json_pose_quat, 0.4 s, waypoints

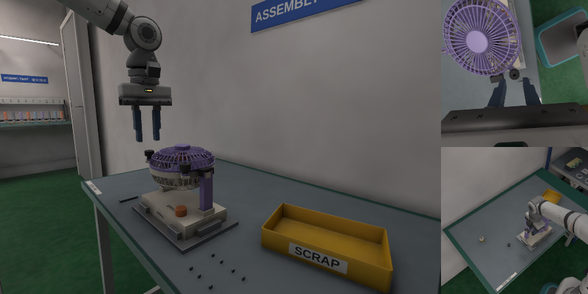R 445 -163 198, 0 0 -100, -93 38 0, 30. Base. Camera 98 -593 275, 83 53 -19, 54 -84 1
{"arm": {"position": [0.445, -0.163, 0.198], "rotation": [0.001, 0.558, -0.830, -0.001], "gripper": 0.030}, "base": [0.000, 0.000, 0.000]}

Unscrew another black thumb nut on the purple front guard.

{"arm": {"position": [0.445, -0.163, 0.170], "rotation": [0.002, 0.559, -0.829, -0.001]}}
